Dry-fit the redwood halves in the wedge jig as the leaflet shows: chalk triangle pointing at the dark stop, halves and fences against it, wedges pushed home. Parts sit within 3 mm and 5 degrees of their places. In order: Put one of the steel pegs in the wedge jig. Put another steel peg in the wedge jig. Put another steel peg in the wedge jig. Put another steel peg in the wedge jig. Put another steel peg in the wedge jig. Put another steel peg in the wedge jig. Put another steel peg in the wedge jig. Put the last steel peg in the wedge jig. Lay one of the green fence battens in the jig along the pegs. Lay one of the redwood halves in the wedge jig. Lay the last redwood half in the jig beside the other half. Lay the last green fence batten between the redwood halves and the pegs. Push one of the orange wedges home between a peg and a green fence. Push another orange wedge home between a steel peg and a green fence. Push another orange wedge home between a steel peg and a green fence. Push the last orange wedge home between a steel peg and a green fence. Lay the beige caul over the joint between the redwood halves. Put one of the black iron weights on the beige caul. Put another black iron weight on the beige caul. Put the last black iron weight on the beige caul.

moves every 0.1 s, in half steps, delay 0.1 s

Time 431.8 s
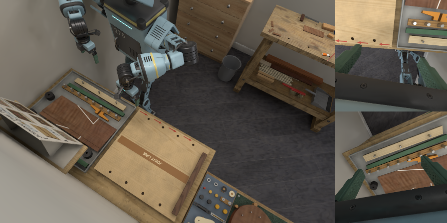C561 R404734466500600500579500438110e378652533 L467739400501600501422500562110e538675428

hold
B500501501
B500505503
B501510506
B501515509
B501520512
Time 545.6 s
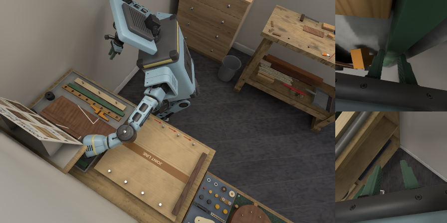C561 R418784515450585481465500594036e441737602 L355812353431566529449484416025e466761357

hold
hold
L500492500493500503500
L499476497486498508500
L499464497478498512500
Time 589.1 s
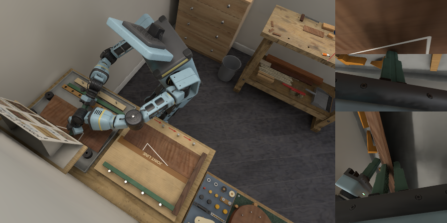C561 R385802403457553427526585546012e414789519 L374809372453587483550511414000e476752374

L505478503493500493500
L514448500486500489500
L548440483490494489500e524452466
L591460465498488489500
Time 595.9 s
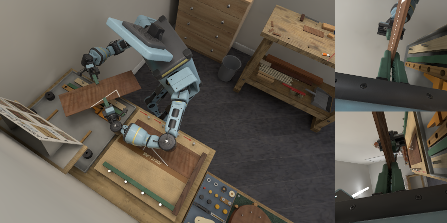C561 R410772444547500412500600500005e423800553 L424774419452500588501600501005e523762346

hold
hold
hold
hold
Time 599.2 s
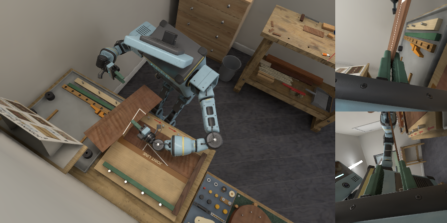C561 R458769445580500440500600500031e431799547 L483774377420500560501600501005e602761356

B487513571
B488512566
B490511558
B492509549
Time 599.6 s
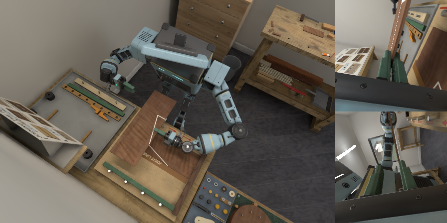C561 R473769432589500455500600500031e428799525 L511774369410500544501600501005e634761373

B493508540
B495506529
B497503517
hold
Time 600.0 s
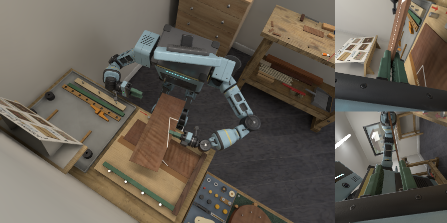C561 R484769425594500466500600500031e428799514 L528774367406500534500600501005e648761382

hold
hold
hold
hold
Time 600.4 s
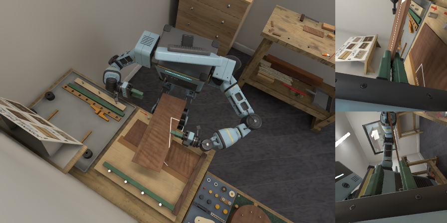C561 R484769425594500466500600500031e428799514 L528774367406500534501600501005e647761382

hold
hold
R500478500 L485500483502484494500
R500454500 L470500465505466489500
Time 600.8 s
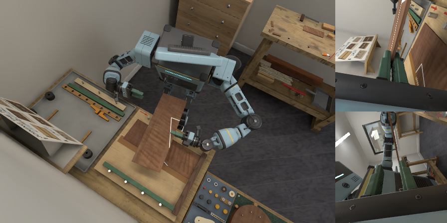C561 R484767425594500466500600500031e427799514 L527774365404502529503600502005e648760382

R500448500 L459498453505454484500
R500454500 L454500445507448481500
R499472502e485486493 L452498441508446479500
R499490502 L454500442507444481500
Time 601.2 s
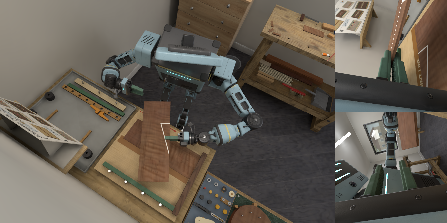C561 R484758425594500466500600500031e423795510 L517774354402516492515598511005e644752379

L456502443507444481500
L458506443508444479500e419426467
L461508442507444478500e407440471
L462512445507444478500e396448477
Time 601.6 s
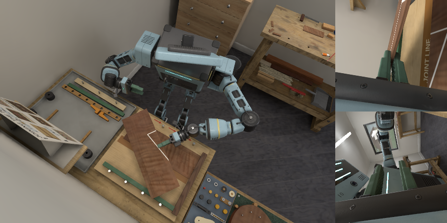C561 R484757425594500466500600500031e423795510 L508775341418532453523594524005e627736372

L463514446507446481500e382456484
L464512449507448481500
L470510457505454484500
L476508471503464488500
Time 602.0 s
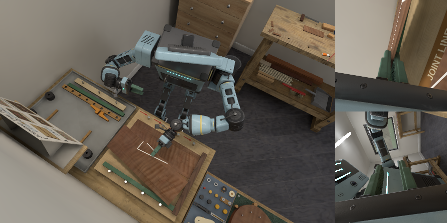C561 R484757425594500466500600500031e423795510 L501778330448545428524589539005e603728370

L486504484503480492500
hold
hold
L500500500499502502500
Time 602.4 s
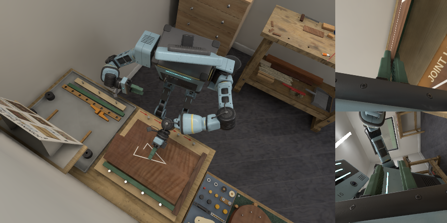C561 R484757425594500466500600500031e423795510 L499779328456548424524588542005e596727370

hold
hold
hold
hold
L503528499497498501500
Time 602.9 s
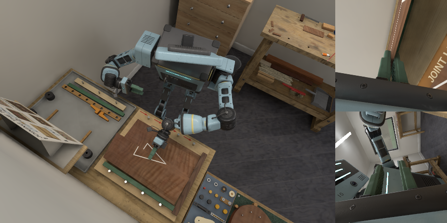C561 R484757425594500466500600500031e423795510 L499779328456548424524588542005e597728370

L505554496
L506558494
L506542494e497520498
L506530494
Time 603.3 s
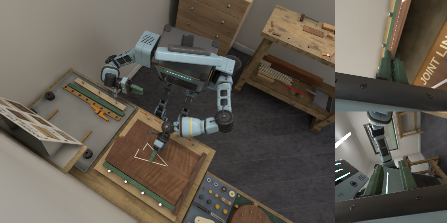C561 R484758425594500466500600500031e423795510 L500790327456547423523588541005e596735369

L504518493500498500517
R500500500 L504508493
hold
hold
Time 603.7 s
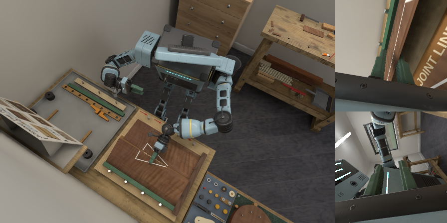C561 R484757425594500466500600500031e423795510 L501793326457547423523588541022e596736369

L499504502501500498500
L503522507514500492500
L509540513529500485500
L510544514532500483500
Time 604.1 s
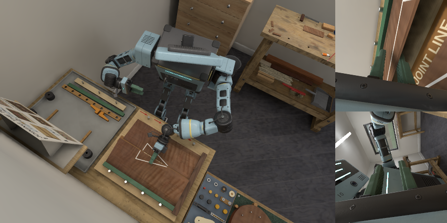C561 R484757425594500466500600500031e423795510 L502797327460558429528582551022e595735369

L510540514530500483500
L509530515527500484500
L508518514525500487500
L508508514522500488500e491482504
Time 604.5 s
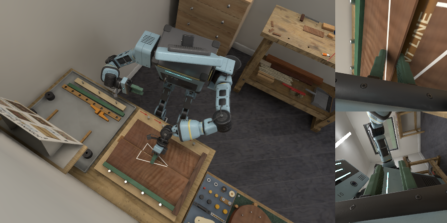C561 R484757425594500466500600500031e423795510 L504804330468575443536566566022e593734370

L508504514522500488500
L506502513521500490500
L507502512518500490500
L505500508512500493500
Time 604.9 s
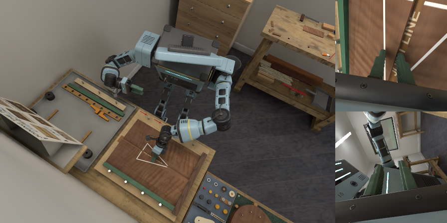C561 R484757425594500466500600500031e423795510 L505805333474586455541552575022e591732370

hold
hold
hold
L503474502
L505446503
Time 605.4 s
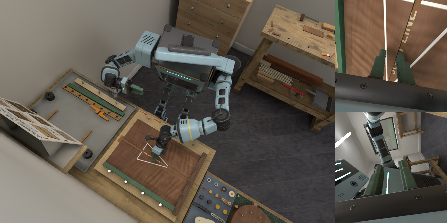C561 R484758425594500466500600500031e423795510 L506805334475587457542550576022e592730370

L502432501501492503500e510460506
L497436498501482506478
L484450488500468512500
L476468478499456516500
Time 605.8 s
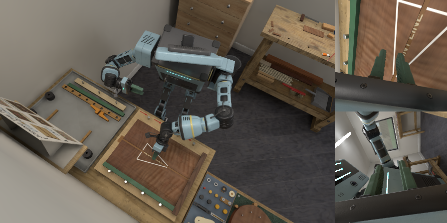C561 R484757425594500466500600500031e423795510 L505790333477586455533551580007e591724372

L472478473500448519500
L472482473499448521500e455500511
L476488478500454519500e459500512
L482492484500464514500
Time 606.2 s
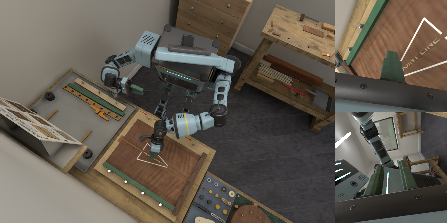C561 R484757425594500466500600500031e423795510 L499786328483583447493553584000e581724374

L489498491500480507500
hold
L501498498
hold
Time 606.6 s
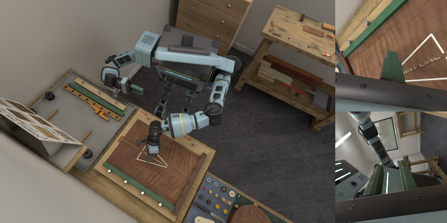C561 R484758425594500466500600500031e423795510 L498785326487582445480552583000e579725375

hold
hold
B500499497
B498497489
B495494477
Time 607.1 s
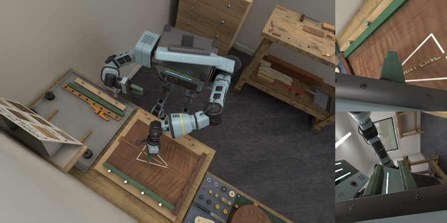C561 R483757425594500465500600500031e423795513 L496785326486582445481552583000e577725375

B493491465
B491488455
B489485445
B488483437
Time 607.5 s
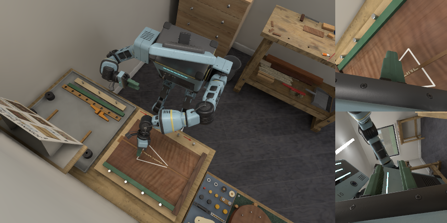C561 R474757438589500454500600500031e424795535 L475785338480582447491552585000e558725378

B486482431
B485481427
B485480424
B485480424
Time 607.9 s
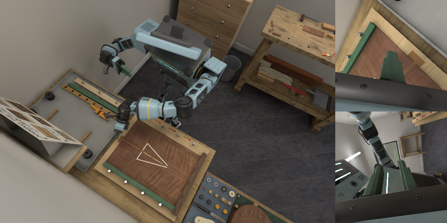C561 R460757465577500436500600500031e433795571 L440785367469582453509552585000e528725388

B485480425
B485481428
B486483434
B488485441
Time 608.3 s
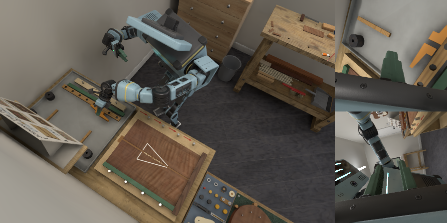C561 R451758499559500419500600500031e449795604 L407785409458582462530552580000e502725405

B490487449
B492489459
B495492470
B497495482
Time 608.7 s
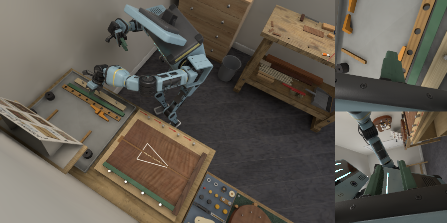C561 R450757516549500413500600500031e461795621 L396785432454582467539552576000e488725417

hold
hold
hold
hold
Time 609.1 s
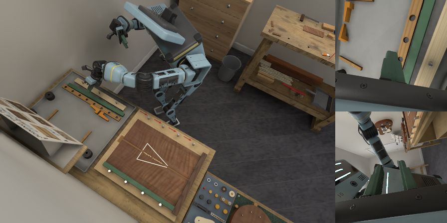C561 R450757518547500412500600500031e462795623 L394785436453582468541552575000e487725418

hold
L516526505
L533556512
L542576515
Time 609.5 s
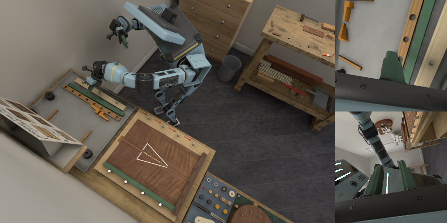C561 R450757519547500412500600500031e462795623 L397789437453582468541552575000e488727416

L543578518e504522486
L536568514
L525552509
L513540506
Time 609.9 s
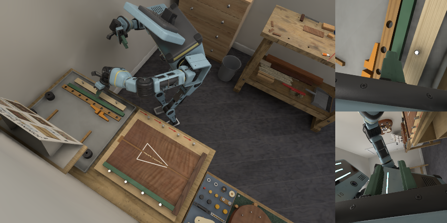C561 R450757519547500412500600500031e462795623 L405804440453582468541552575000e488732413

L505530503
L505518508
L508504514
L510498521
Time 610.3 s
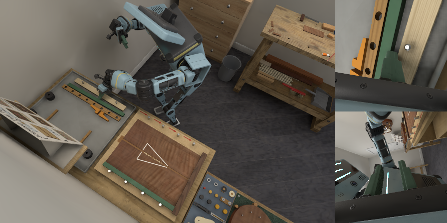C561 R450757519547500412500600500031e462795623 L407810441453582468541552575000e488734414

L510498518
L501486506
L488474490
L461480473e498492506
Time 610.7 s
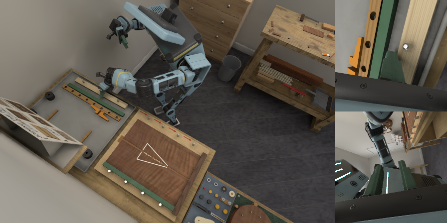C561 R450757519547500412500600500031e462795623 L408807444453582468541552575000e488733414

L439496466
L439506469
L451510476
L473514487
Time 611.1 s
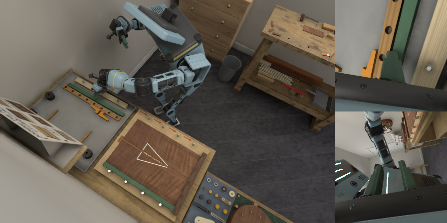C561 R450758519547500412500600500031e462795623 L396807437453582468541552575000e485736418

L492520497
L502514504
L504506509
L506500513
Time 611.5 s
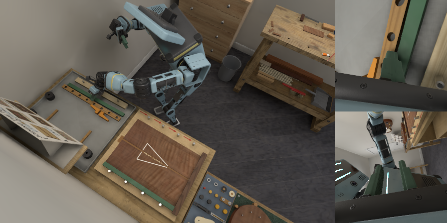C561 R450757519547500412500600500031e462795623 L394810436453582468541552575000e484739419

L507498512
L505488508
L503476502503500499500
L509474501515500491500e509482487
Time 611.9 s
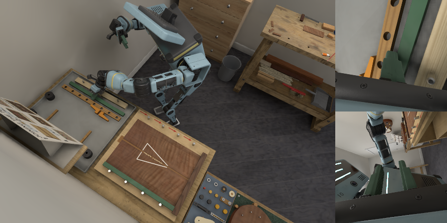C561 R450758519547500412500600500031e462795623 L395808439453582468541552575000e484737419

L517482504533500481500
L522482507544500476500
L525482506548500473534
L522480507545500474500
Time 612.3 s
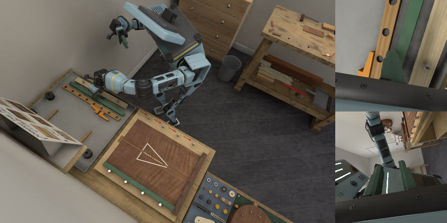C561 R450757519547500412500600500031e462795623 L399803440466593491546525585000e488737413

L520484506537500479500
L511490505522500488500
hold
hold
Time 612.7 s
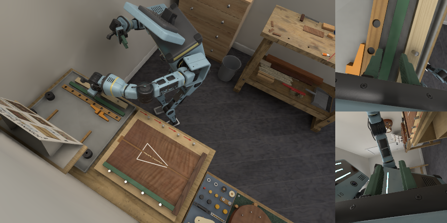C561 R450757519547500412500600500031e462795623 L402800441478597513548499588034e488740412

hold
L500500500
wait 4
L501500498
hold
